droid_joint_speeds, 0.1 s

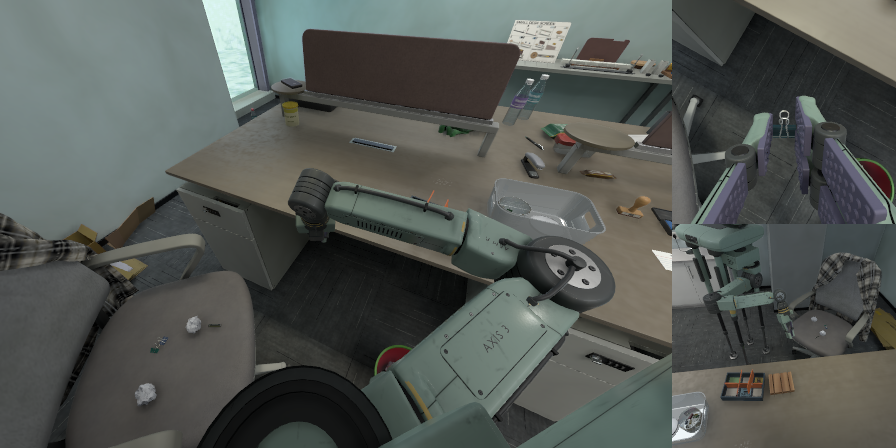R joints 85 94 -83 134 74 -82 -113, 657 -140 850, 42 -13 -90, -29 -96 0, 17. Torso joints 605. Base. Camera 231 -29 1336, 65 -25 -72, -36 -93 0

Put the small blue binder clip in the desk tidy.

[0.26, -0.04, -0.03, -0.37, -0.02, -0.03, -0.19, 1.00, 0.001, 0.000, 0.000, 0.00]
